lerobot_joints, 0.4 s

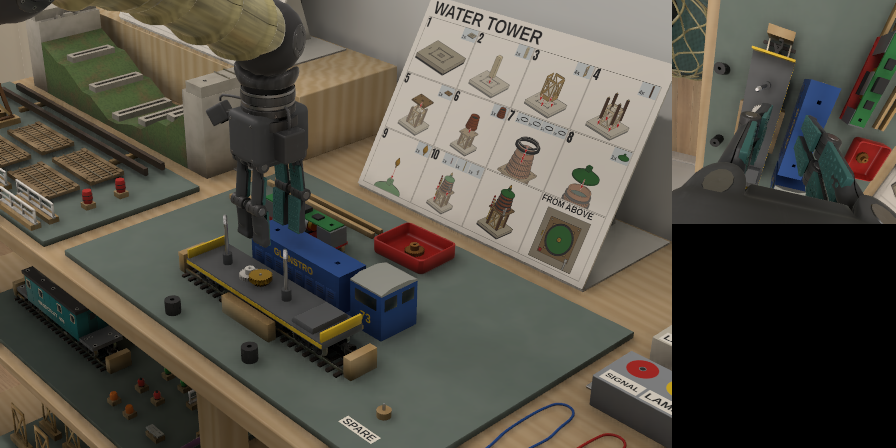R joints 140 -4 42 88 -27 -62 118, 716 163 109, -1 0 -100, 93 37 -1, 41. Torso joints 439. Camera 393 -1005 734, 29 84 -46, 94 -33 -1
{"j1.pos": 139.5, "j2.pos": -3.9, "j3.pos": 42.3, "j4.pos": 87.6, "j5.pos": -26.6, "j6.pos": -61.5, "j7.pos": 118.2, "grip.pos": 37, "t1.pos": 439.1}

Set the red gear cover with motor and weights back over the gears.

{"j1.pos": 132.9, "j2.pos": -11.7, "j3.pos": 43.3, "j4.pos": 71.0, "j5.pos": -25.4, "j6.pos": -68.1, "j7.pos": 117.2, "grip.pos": 37, "t1.pos": 439.2}
